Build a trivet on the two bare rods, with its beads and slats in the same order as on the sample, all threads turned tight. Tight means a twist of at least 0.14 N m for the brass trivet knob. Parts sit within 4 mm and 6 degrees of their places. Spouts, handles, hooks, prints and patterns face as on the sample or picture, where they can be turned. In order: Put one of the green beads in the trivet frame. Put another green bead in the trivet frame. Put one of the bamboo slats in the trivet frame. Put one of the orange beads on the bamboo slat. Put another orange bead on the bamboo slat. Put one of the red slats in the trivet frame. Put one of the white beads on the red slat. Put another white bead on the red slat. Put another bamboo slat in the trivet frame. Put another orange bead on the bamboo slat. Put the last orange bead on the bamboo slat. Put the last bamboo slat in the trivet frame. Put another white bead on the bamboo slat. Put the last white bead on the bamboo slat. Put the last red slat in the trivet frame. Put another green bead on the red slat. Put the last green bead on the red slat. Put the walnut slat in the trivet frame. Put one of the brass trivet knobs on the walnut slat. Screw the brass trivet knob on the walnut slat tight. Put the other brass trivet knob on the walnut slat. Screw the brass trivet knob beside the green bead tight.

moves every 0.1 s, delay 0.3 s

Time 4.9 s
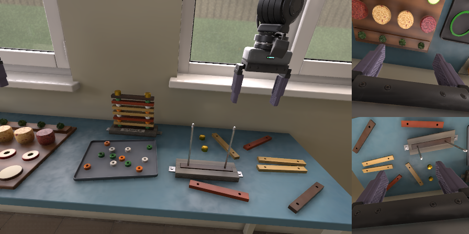C527 R554541361500600500400500504094e587443302 L344554401500600500400500504094e373500317

hold
L500499500500501500500
L499497500499503501500
L497494501497508502500
L496491501494514504500
L496488502492519505500
L498486503490524505500
L500485504487528505500
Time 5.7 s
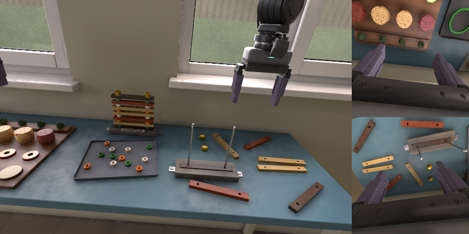C527 R554541361500600500400500504094e587443302 L343553402497600500401498510094e372500316

L503485504485532505500
L508487503482535504500e496499479
L514490502479538503500e496498478
L518492500476540503500e495496476
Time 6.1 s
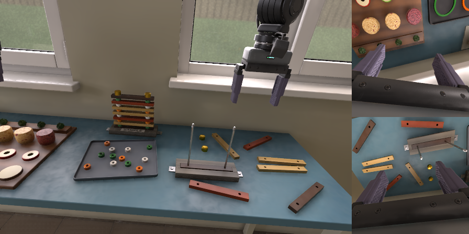C527 R554541361500600500400500504094e587443302 L344547403480598500412482544094e365500314

L521496498476540502500e495495475
L524499496475539501500e496495476
L526502493475538501500e496494476
L526504490475536500500e496494478
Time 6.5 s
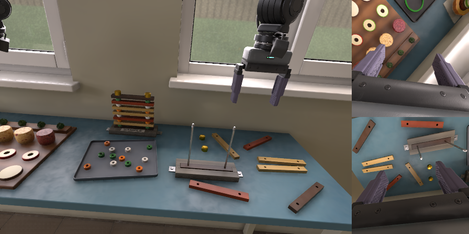C527 R554541361500600500400500504094e587443302 L347543401458591504450473582094e356498309

L525504488476533500500e497494480
L523505488479530499500e498494482
L521504489481526499500e498494484
L518504490484521499500e499495487
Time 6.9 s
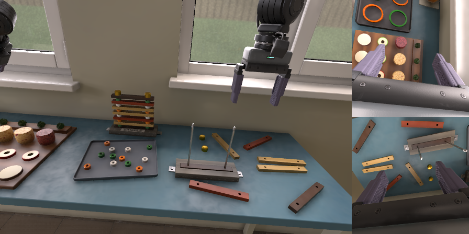C527 R554541361500600500400500504094e587443302 L352543389435574519519491598094e346496304

L514504491488516499500e500497490
L509502494492511499500
L504501497495506499500
L502501499
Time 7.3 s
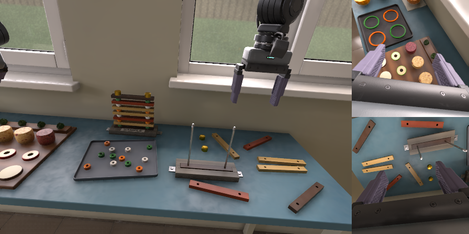C527 R554541361500600500400500504094e587443302 L354544380431564533553515583094e339493300

hold
hold
hold
E510499
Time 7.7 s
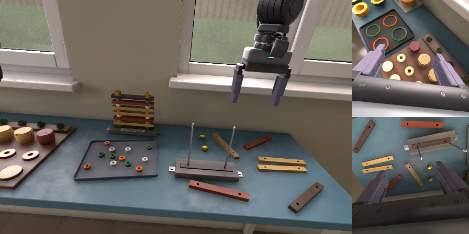C527 R554541361500600500400500504094e587443302 L355545376431562538563526573094e338492299

E534498
E567497
E599495
E621494
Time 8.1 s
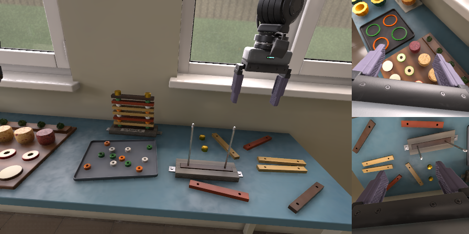C527 R554541361500600500400500504094e587443302 L355545376431562538563525573094e338492299

E628493
E619494
E595495
E560497
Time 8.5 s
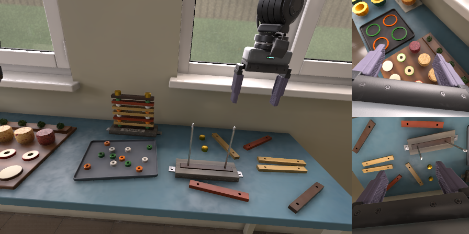C527 R554541361500600500400500504094e587443302 L355545375431562538563525573094e338492299

hold
hold
hold
hold
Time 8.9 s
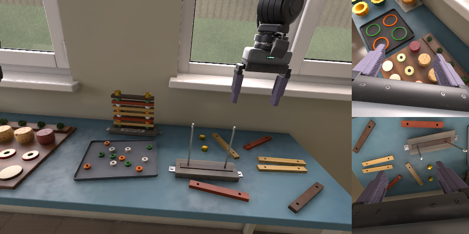C527 R554541361500600500400500504094e587443302 L355545375431562538563525573094e338492299

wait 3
L500500501500501500500
L502500504498503499500
L505499507496507498500e493493506
L508499510494511498500e487487509
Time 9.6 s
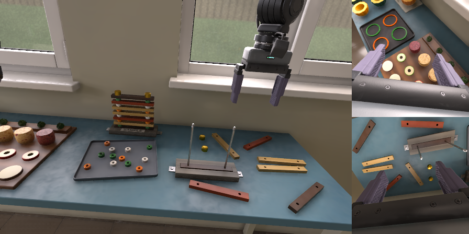C527 R554541361500600500400500504094e587443302 L355545376431562538563525573094e338492299

L509499512492515498500e483483512
L511500512490519497500e481480513
L512500511489523497500e479475513
L513500508487527497500e476471513
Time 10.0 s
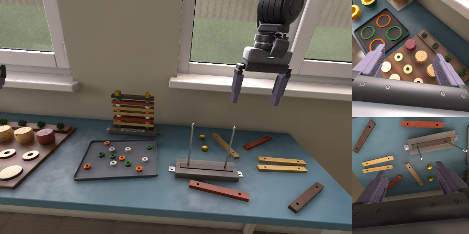C527 R554541361500600500400500504094e587443302 L358545379438566542572529563094e335489302

L512500504485529497500e475468511
L511501499485531497500e475463507
L510501493485533497500e474459504
L508500485485534496500e475458499
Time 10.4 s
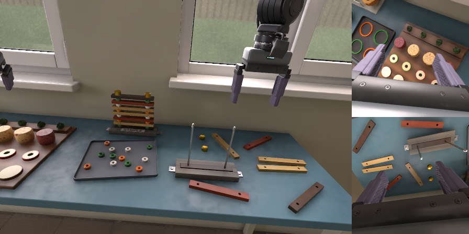C527 R554541361500600500400500504094e587443302 L363545383454575548588534532094e326479308

L507499479485533495500e477459495
L506498474487533494500e479460490
L506495471489532493500e481461487
L506493468490530492500e484465484
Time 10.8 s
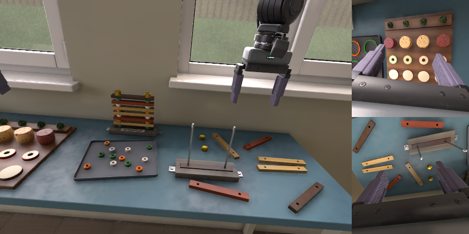C527 R554541361500600500400500504094e587443302 L367545378483588544591531472094e316462310

L507491467492527490500e487469481
L508489468495524489500e489472479
L509488471497521489500e490477478
L509488475499517490500e494481482
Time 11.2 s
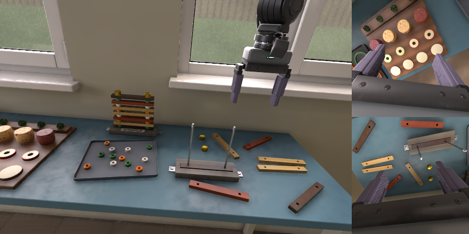C527 R554541361500600500400500504094e587443302 L369543365510595530569515429094e307445305

L509489480500514491500
L508490485500510492500
L505493489500507494500
L502496495
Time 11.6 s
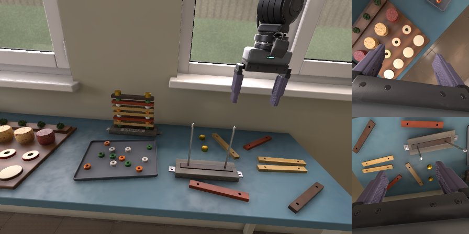C527 R554541361500600500400500504094e587443302 L372539354530593521549504413094e303435297

L501499498500501499500
hold
hold
hold
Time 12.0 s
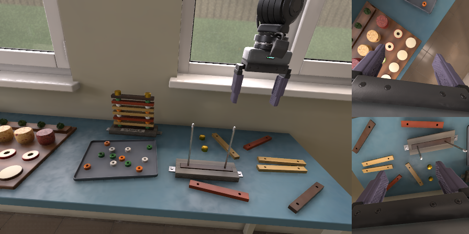C527 R554541361500600500400500504094e587442302 L374535349540590517539500408094e302432292

R495500500500497500500
R479501499500488501500
R455501497500475502500e491503519
R433500492500461502500e485503530
R421496485501449502500e479502538
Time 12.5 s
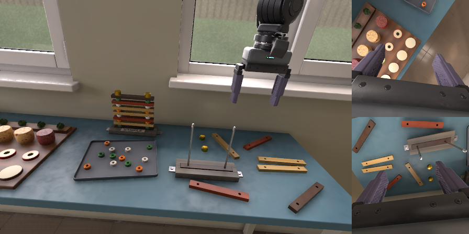C527 R553541361500600500400500502094e587443303 L374535349540590517539500408094e302432292

R421493475501442501500e474498542
R432490468501441500500e471493542
R448490465501445499500e472490537
R465491468501453498500e476489530
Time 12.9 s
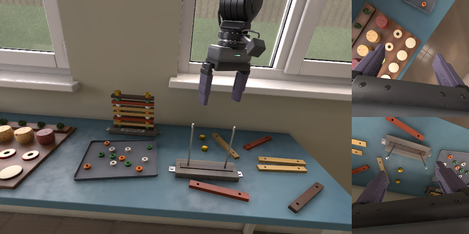C527 R526541358497600500414497449094e581444315 L374535349540590517539500408094e302432292

R480493476501467498500e482490521
R491496487500482499500e490493511
hold
R500500499
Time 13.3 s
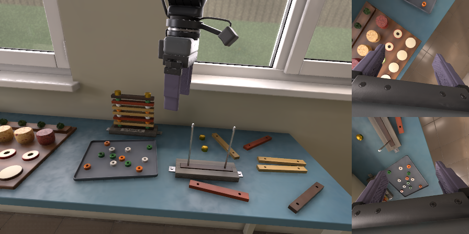C527 R502537345499600500480500402094e569440332 L374535349540590517539500408094e302432292

hold
hold
R500500500500500500500 B500499500
B503493500
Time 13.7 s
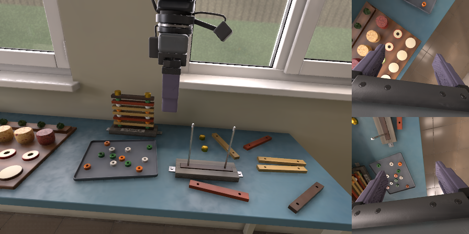C527 R500536341500600500496500400094e567439335 L374535349540590517539500408094e302432292

B506484500
B510474500
B514464500
B517456500
B520449500
